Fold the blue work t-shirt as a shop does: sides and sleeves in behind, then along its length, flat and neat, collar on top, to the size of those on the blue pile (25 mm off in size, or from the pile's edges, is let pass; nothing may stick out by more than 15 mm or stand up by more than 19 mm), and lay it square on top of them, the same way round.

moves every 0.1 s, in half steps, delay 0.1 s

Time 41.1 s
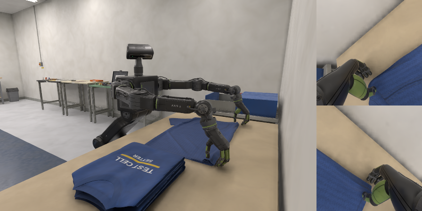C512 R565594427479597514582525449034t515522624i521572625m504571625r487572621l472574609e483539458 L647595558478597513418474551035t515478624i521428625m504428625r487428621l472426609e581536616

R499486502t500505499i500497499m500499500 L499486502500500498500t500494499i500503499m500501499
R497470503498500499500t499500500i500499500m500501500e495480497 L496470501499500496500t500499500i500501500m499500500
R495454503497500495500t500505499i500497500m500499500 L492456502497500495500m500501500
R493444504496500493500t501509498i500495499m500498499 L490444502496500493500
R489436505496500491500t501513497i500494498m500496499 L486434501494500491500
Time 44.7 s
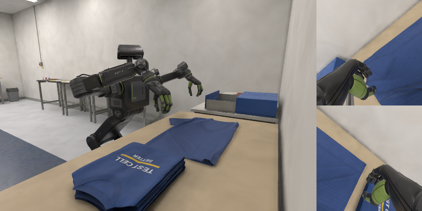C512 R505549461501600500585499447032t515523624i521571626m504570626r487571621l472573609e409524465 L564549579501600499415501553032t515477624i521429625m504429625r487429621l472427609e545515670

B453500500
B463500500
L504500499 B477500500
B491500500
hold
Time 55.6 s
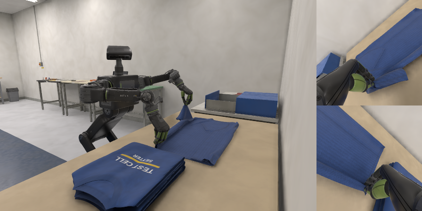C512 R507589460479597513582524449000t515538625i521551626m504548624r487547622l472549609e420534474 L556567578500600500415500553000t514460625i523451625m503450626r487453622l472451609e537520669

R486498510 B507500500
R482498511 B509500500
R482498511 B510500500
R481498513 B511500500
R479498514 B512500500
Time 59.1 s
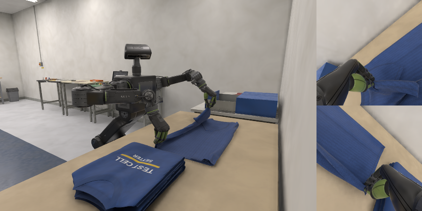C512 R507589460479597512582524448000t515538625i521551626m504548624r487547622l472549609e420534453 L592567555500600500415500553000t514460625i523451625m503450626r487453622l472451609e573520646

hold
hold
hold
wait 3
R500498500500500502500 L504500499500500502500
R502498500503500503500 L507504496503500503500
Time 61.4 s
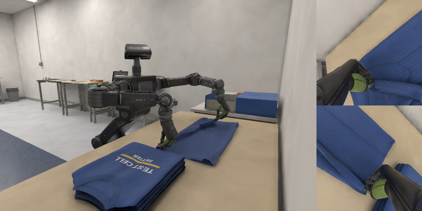C512 R513592457455585529572553455000t515538625i521551626m504548624r487547622l472549609e439534450 L607585546467592521422461549000t514460625i523450625m503450626r487453622l472451609e578527622

R504504499504500507500 L509522496506500509500
R504504499503500505500 L505516497506500507500
R502502500 L504510499503498505500
R500500500500500502500 L502504500
L500500502500500500500
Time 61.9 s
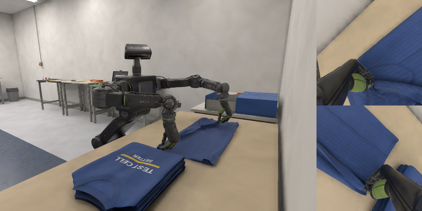C512 R514593456450581531569559457000t515538625i521551626m504548624r487547622l472549609e444535450 L609590545460588525425453546000t514459625i523450626m502450626r487453622l472451609e577530614

hold
R499496502
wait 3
R504500499 L502502500500500502500
R509502496500500502500 L508506498503500503500
R511504495 L509510496503500503500
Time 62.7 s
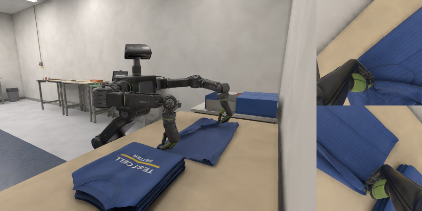C512 R514593456450581531569559457000t515538625i521551626m504548624r487547622l472549609e445535450 L609591544459588525426452546000t514459625i523450626m502450626r487453622l472451609e577531612

R511504495500500502500 L509510496501500504500
R511502495500500502500 L509508496501500504500
R511500495 L509508496503500503500
R511502493500500502500 L509508496503500503500
R509502494 L509508496
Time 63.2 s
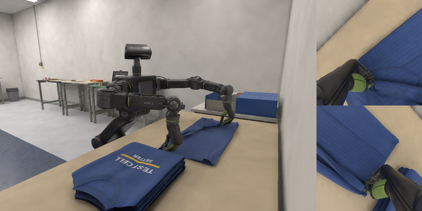C512 R518595454448579532567561458000t515538625i521551626m504548624r487547622l472549609e450535450 L612594543456585528428448545000t514459625i523450626m502450626r487453622l472451609e576533605

R506500499 L504504499500500502500
R502498501500500500500
hold
hold
R499498502
hold
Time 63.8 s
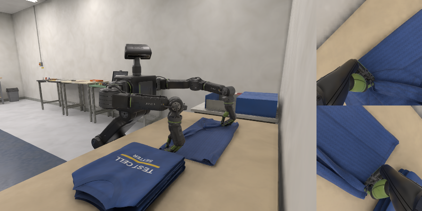C512 R519595453448579532567562458000t515539625i521551626m504548624r487547622l472549609e451536451 L613595542455585528428447545000t514459625i523450626m502450626r487453622l472451609e576534604

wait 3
Rt503530486i498483492m501496497r500502500l500501500 Lt505469485i497516492m502507496r500498500l500498500
R500496502t501513494i499497498m500506500r499511501l498508501 L499496502t503488494i498502498m501496498r500489501l499491501
Rt500492500i500512501m500514501r499520501l499519501 L500494502t502510499i499487500m500484499r500481501l499481501
R501494504t499483500i500517500m500517501r500520500l500518500 L500494502t502519501i500482501m501481501r500481500l500479500
R500494502t500480501i500517499m500515501 L500494500t503522501i500483500m501485500r501488499l501486499
R502492501t500489500i500510498m500510500r501506499l501507499 L500494500t501512500m501493500r500493499
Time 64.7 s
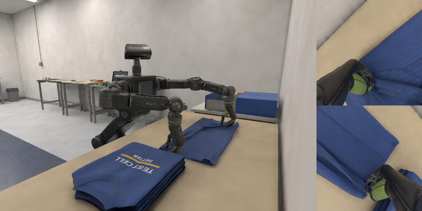C512 R519595453448579532567562458020t515529624i521564626m504563625r487567622l471567610e451535451 L613594542455585528428447545021t515470624i521435626m503433626r487434622l471431610e576534604

R504492499t500497500i500504499m500507500 L502494500t500503500i500497499m500499500
R506494499t500501500m500505500l501503500 L504494499r500498500
R506494499m500504501 L506494499
R504494499 L506494499
R502494500 L504494499
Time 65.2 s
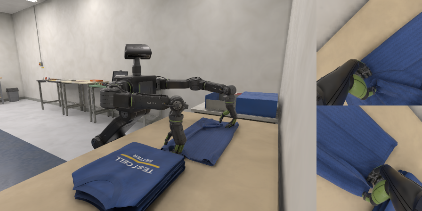C512 R520594452448579532567562458034t515523624i521571625m504572625r487571621l472573609e453535451 L615593541455585528428447545032t515477625i521430625m504430626r487429621l472428609e575534601

R502494500i500499500m499500500
Rm500499500 L500496502
Rm500498500 L500498502
hold
hold
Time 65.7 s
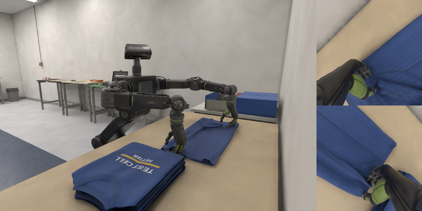C512 R521593452448579532567562458033t515523624i521570625m504572625r487571621l473573609e453535451 L615592541455585528428447545032t515477625i521430625m504430626r488429621l472428609e575533600

R500498502499500496500m500499500 L500496502500500498500t500505500i500495500m500495500r500495500l501494500
R500496502497500495500e492494500 L500494502499502496500t500509500i500491500m500491500r500491500l501491500
R500496500494500491500e489490499 L502492501497504497500
R502496501493500487500 L502492500495504495500l500496500
R502498501490500484500 L500490500494504493500
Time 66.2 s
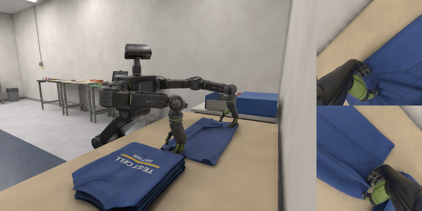C512 R521593451452582530570557456032t515523624i521570625m504570625r487571621l473573609e451534451 L616592540457586528428449547048t515485625i521421625m504421626r487421621l473419609e575533601

R502496500489500482500 L500488500494504493500
R502496500489500482500 L502488501494504493500
R504496499489500482500 L500488502494504491500
R506496499489500482500 L499488502494504491500
R504496499489500482500 L499488502496506491500
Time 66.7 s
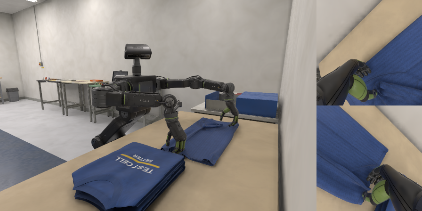C512 R523593450468593520579538451032t515523624i521570625m504570625r487571621l473573609e442534450 L617589540466591524426458553050t515486625i521421625m504421626r487421621l473418609e576531607

R504496499489500482500 L499488502494508491500
R506498499489500482500 L497488503492508492500
R508498498490500484500 L493488504491510490500
R510498498490500484500 L489488505489514490500
R511498495490500484500 L487488505489516490500
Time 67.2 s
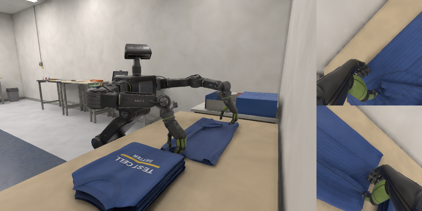C512 R526593449484598510583519448032t515523624i521570625m504570625r487571621l473573609e436536450 L616586540476595520428469563050t515486625i521421625m504421626r487421621l473418609e577530615

R511498495490500486500 L483486506489514490500
R511500495490500486500 L481488505489514490500
R511500493490502484500 L479490505487516491500
R509500494492502484500 L477490506487516491500
R509498496492500485500 L477492508489514490500
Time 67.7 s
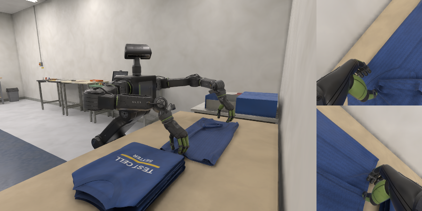C512 R530594446498600501585502447032t515523624i521570625m504570625r487571621l473573609e433537450 L611584540488599512436483575050t515486625i521421625m504421626r487421621l473418609e578529626

R510498498491500488500 L479494507489514490500
R508498498493500487500 L481496507487516491500e496498534
R505496497496500493500 L479496505488516493500e496500532
R505492497 L477496506488516495500
R508490498 L479498505488516495500
